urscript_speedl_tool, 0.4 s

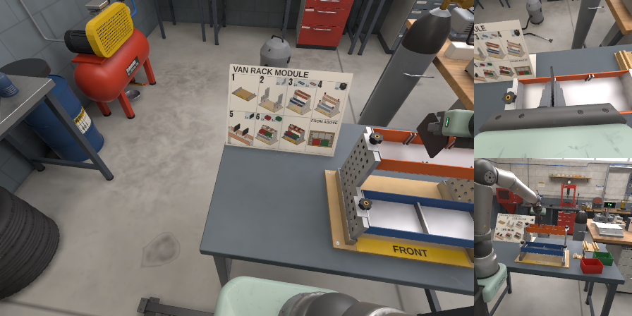R 466 376 392, 10 72 69, 99 0 -14, 3. Base. Camera 682, 0 78 63, 100 0 0

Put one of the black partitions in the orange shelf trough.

speedl(in_tool([-0.023, -0.001, 0.024, 0.00, 0.00, 0.00]), a=5)
rq_move(255)
set_base([0.000, 0.000, 0.000])
